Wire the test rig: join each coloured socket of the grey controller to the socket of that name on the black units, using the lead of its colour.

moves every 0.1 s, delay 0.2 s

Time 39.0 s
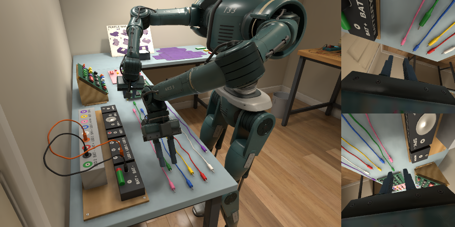C528 R453604489478581554404492473028e467525525 L497613380519581445591507542028e536533367

R502526520505498499500 L503511498
R500522511 L502509498
R499516505 L501506498500500500500
R499510503 L500504499
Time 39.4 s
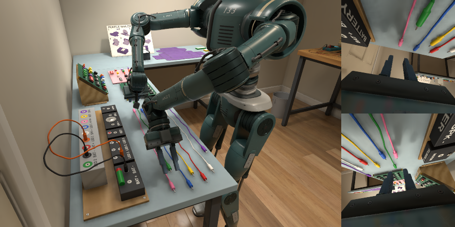C528 R455617505476571566406500465028e467532528 L499620379524571434594500534028e531538372

R500505501
hold
hold
hold
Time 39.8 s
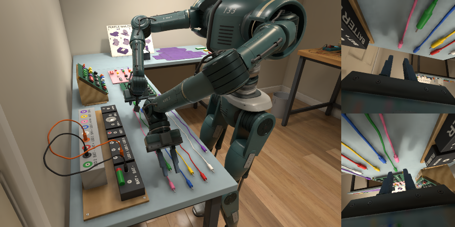C528 R454621506476571566406500465028e468535528 L500621378524571434594500534028e531539373

R498506499500500500494 L499506500500500500494
R496512499500499501500 L499513500
R497514500 L500516500e495506507
R499513500 L500515500e497507506
R499513500 L500513499500499500500e498508505
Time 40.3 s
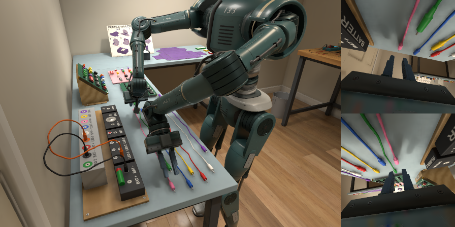C528 R454624506475571566406500465022e468537527 L499624378524571434594500534022e531541374

R499512500e502511499 L500513500
R500510500501500500500e503514501 L500510500
R500508500e503512502 L500508500
R500507500 L500507500
